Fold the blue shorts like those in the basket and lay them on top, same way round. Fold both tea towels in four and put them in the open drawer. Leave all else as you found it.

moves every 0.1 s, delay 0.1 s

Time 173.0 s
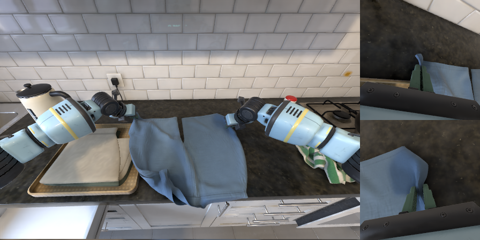C542 R567624375494588547599500512016e613568286 L443615385522579557597479493002e389571289 E500542

R497503499499500500500
R497503500500500500494
R497503499
R497503499499500500495
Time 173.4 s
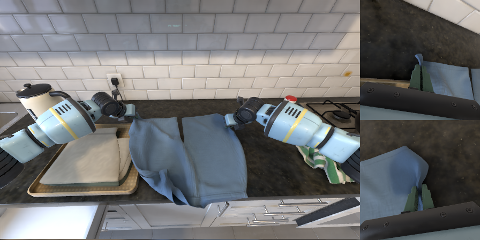C542 R566624375494588547599500512011e613569286 L443615385522579557597479493002e389571289 E500542

R497503499499500499495
R496503499499500500495
hold
hold
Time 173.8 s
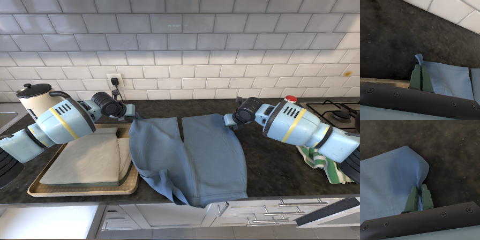C542 R565624375494588547599500512010e612569286 L443615385522579557597479493002e389571288 E500542

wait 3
R503495501500499500500
R507487502501499500500
R509481503502500500500
R509480503
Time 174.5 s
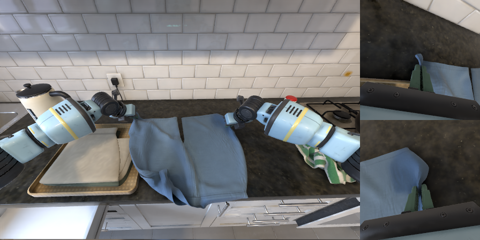C542 R567620375494588548599500513010e614567285 L443615385522579557597479493002e389571288 E500542

R510480503501500500500
R510481503501500500500
R509482503502500500500e506489498
R509481504
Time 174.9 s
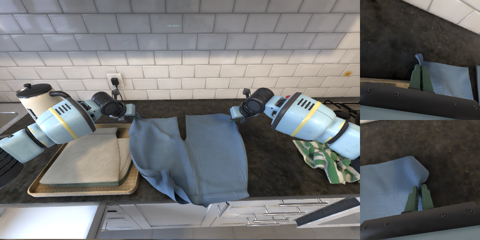C542 R571612376494587549599500513010e616563284 L443615385522579557597479493002e389571288 E500542

R510481503501500500500
R509481503502500500500
R509482503
R509483503501500500500
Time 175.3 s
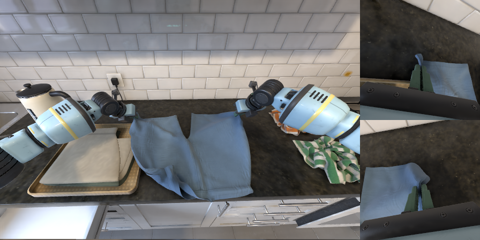C542 R575603377494585552599499513010e618560283 L443615385522579557597479493002e389571288 E500542

R506489502
hold
R500500500
hold
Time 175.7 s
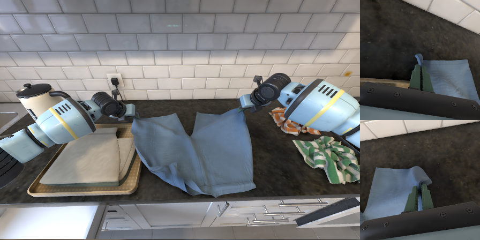C542 R577600378494585552599499513010e619558283 L443615385522579557597479493002e389571288 E500542

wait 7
R500501500501500500500
R499505500503500501500
R499510500505500501500
R499512498506500501500
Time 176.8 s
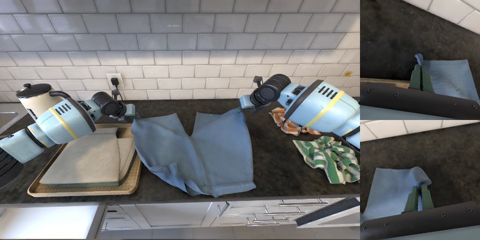C542 R576601378493584555599500513010e620560282 L443615385522579557597479493002e389571288 E500542

R498511496507500501500
R498510495507500502500
R497509493506500502500
R498508490
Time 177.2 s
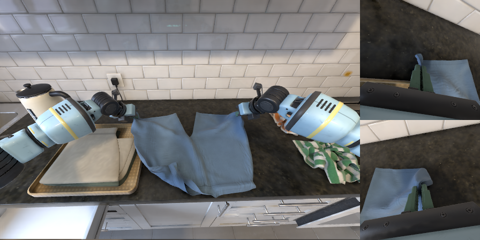C542 R576606376492577563599500513010e623564277 L443615385522579557597479493002e389571288 E500542

R497508487
R496507484
R495507480
R495506478e509499490
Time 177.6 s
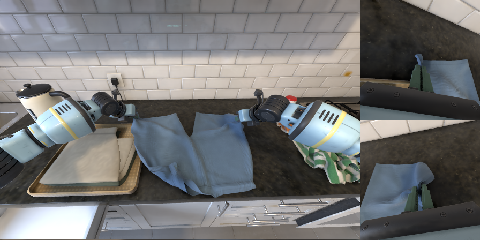C542 R574609370491576564599500513010e626565273 L443615385522579557597479493002e389571288 E500542

R495506478e508498490
R495507480
R496508482
R497511484497500500500
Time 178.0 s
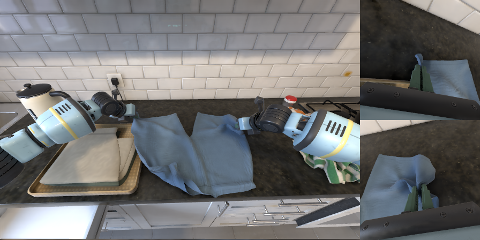C542 R572612361491576564599500513010e629566270 L443615385522579557597479493002e389571289 E500542

R498510486495500499500
R498511487493500499500
R498512488493500499500
R498513489494500499500
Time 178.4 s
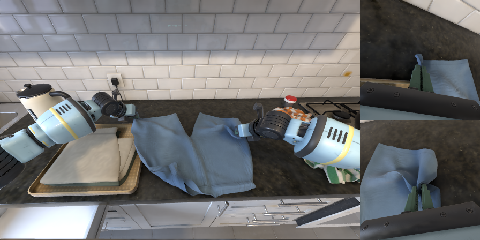C542 R571617355492581558599500513010e629566269 L443615385522579557597479493002e389571289 E500542

R498512491495500499500
R499508495496500499500
hold
hold
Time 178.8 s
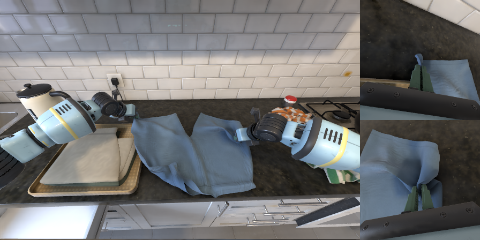C542 R570621352493585553599500513010e628567270 L443615385522579557597479493002e389571289 E500542

hold
hold
hold
R501500500
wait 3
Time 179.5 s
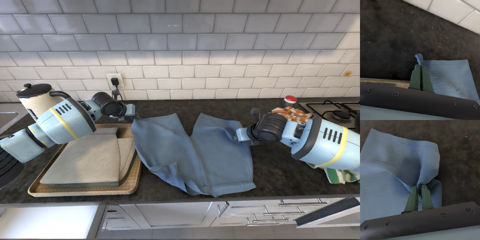C542 R570621352493585553599500513010e629567270 L443615385522579557597479493002e389571289 E500542

hold
R502500500500500500510
R503500500500500500520
R504499499
R504498499500500500515
R503497500
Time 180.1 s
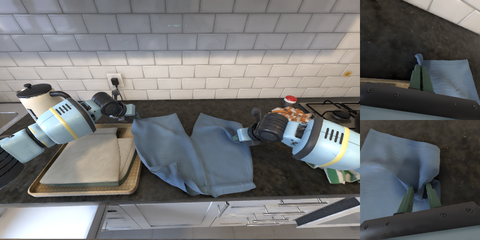C542 R572621352493585553599500513037e629567269 L443615385522579557597479493002e389571288 E500542

R503496501
R503492502
R504486503500500500503
R504479504
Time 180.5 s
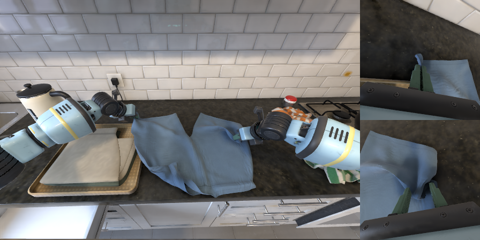C542 R573618352493585553599500513047e630565268 L443615385522579557597479493002e389571288 E500542

R504476505
R504478507
R504483509e500491504
R504488511501500501500
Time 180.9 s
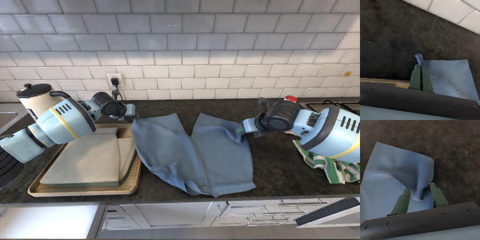C542 R575608355493585553599500513047e630561269 L443615385522579557597479493002e389571289 E500542

R505493513502500501494
R506495517
R506496520502500500496
R507497523
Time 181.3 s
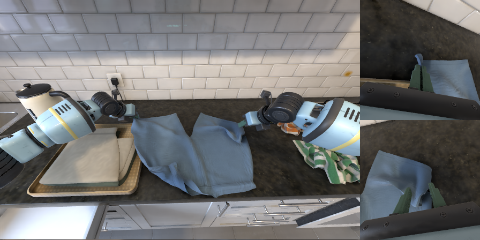C542 R577605361492584554599501513038e629561271 L443615384521579557597479493002e389571288 E500542

R508498526502500500495
R508498529502501500500
R508499528502501500500
R505500517
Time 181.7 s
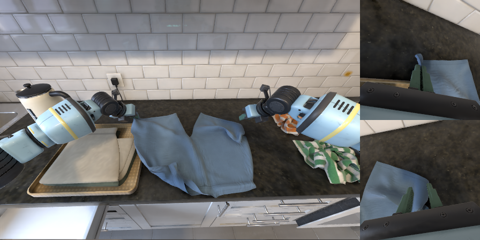C542 R581604373493582557599500512032e624561277 L443615384521579557597479493002e389571288 E500542

R501500505
hold
hold
hold
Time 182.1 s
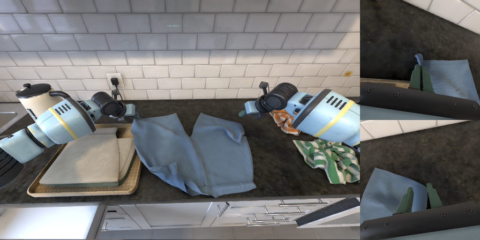C542 R581604375493582557599500512032e624561277 L443615384522579557597479493002e389571288 E500542

hold
hold
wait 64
R495509499499500500495
R489518498499501500489e495504504
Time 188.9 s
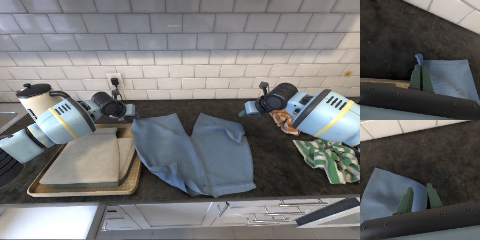C542 R581604375493582557599500512032e623562277 L443615384522579557597479493002e389571288 E500542

R487522498499502500500
R489519498499503499495
R492519497498503499500
R495517498498502500500
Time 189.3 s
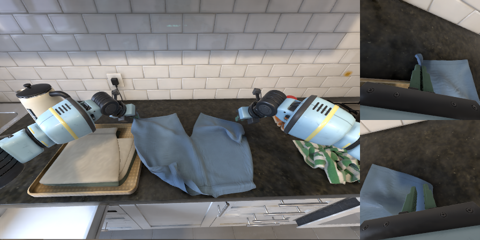C542 R576613374495583556600500509016e621565280 L443615385522579557597479493002e389571288 E500542

R497515500
R499513500
R500513500
R500512501
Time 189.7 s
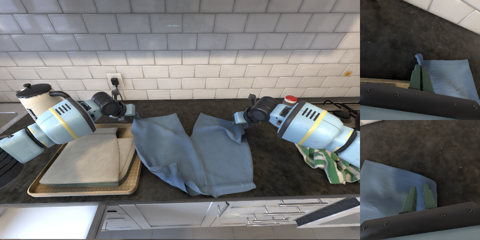C542 R575620374496584554600500508016e619568280 L443615385522579557597479493002e389571288 E500542

R500511502
R500509502
R500506501
hold
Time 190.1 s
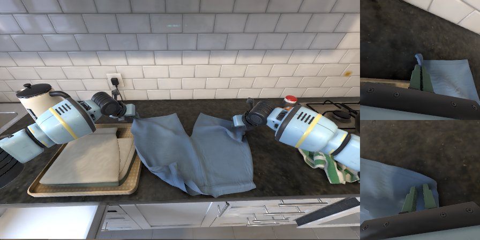C542 R576623375496584555600500508017e619569280 L443615385522579557597479493002e389571289 E500542

hold
hold
R504504506500501500500 L503500505
R507504512501502500500 L505500508501500501500
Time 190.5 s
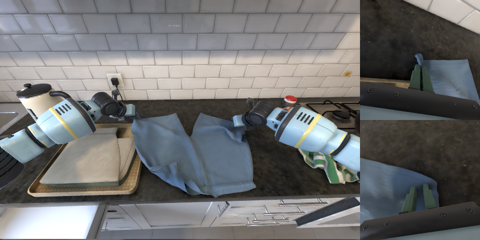C542 R576623376496583555600500507016e618569281 L443615385522579557597479493002e390571289 E500542

R510504515501502500500 L506501509
R511504515501502500500 L505501509501501501500
R510504515502502500500 L505501509502501501500
R509504515502502500500 L506501509
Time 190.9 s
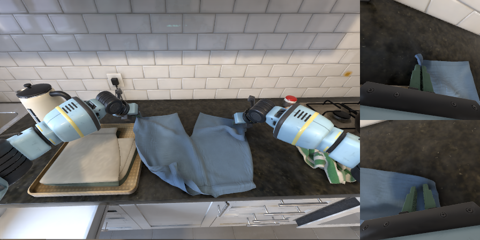C542 R580623382498582558600500505016e616570283 L445616389521578558598481491002e394572291 E500542

R510504514501502500500e494498506 L506501509501500501500
R510504515501502500500 L506500509501500501500
R511504515502502500500 L506501509502500501500
R510504514502502500500 L506501509
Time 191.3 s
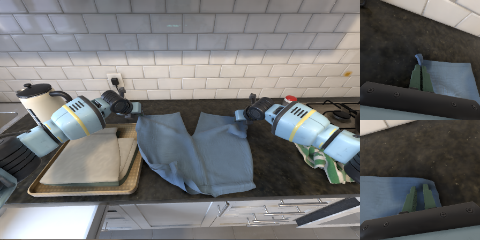C542 R583623388499580560600500502016e614569285 L448616392520577560598482491002e397572293 E500542

R510504514502502500500 L506501509501501501500
R510504515501502500500 L505501509
R511504515501502500500 L506502509501500501500
R511504515502503500500 L505502509501500501500
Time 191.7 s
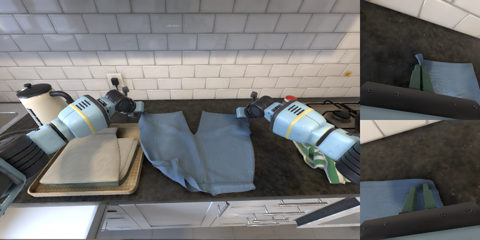C542 R587623394501578562600500499016e610570287 L450617396520577561598483490002e402572296 E500542

R511504515 L506501508501501501500
R511504515501502500500 L505501508502501501500
R510504515502502500500 L505502509502500501500
R510504515502502500500 L506502509501500501500
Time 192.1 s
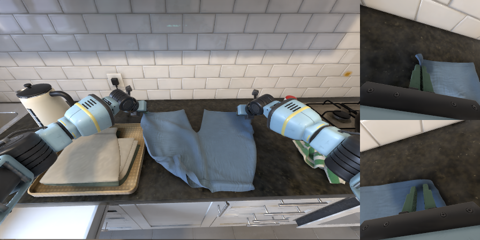C542 R591623400502576565600500496016e606570290 L453617399519576562598485488002e406572297 E500542

R511504515502503500500 L506501509501500501500
R510504514 L506501508501500501500
R507504508 L503501506
R503504503500501499500
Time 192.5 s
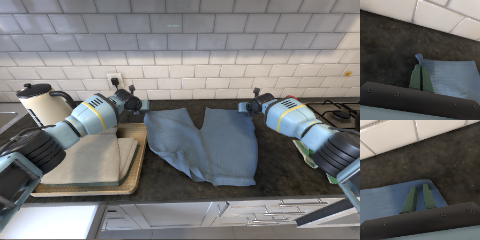C542 R594623405504575566600500494016e601570293 L455618402518575563598486488002e410572299 E500542

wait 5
L500501501
hold
hold
hold
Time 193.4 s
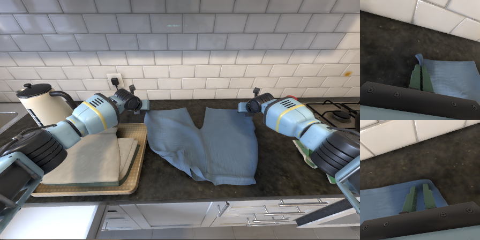C542 R594623406505574567600500493016e600570293 L455618402518575563598486488002e410572299 E500542

hold
R501494498499500501497
R500484496499500501493
R499478495
R497481493
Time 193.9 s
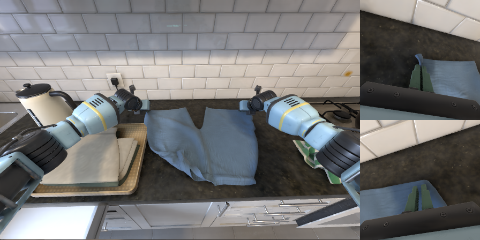C542 R594617404504575566600500493009e604568292 L455618402518575563598486488002e410572299 E500542

R494488491498497500500e511491496
R490494489496495499500
R485496486495494499500
R479496483495494499500
